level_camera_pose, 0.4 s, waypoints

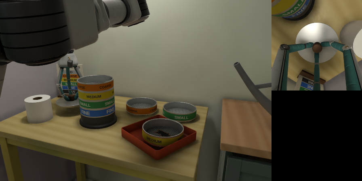R -297 319 926, 0 100 0, -99 0 11, 22, tips 0 -17 199, 17 10 200, -13 7 199. Base. Camera 385, 0 30 95, 100 1 0
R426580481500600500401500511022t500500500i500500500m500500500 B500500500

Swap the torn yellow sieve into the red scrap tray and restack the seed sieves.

R427550480500600500401500511006t500516495i479487491m520488491
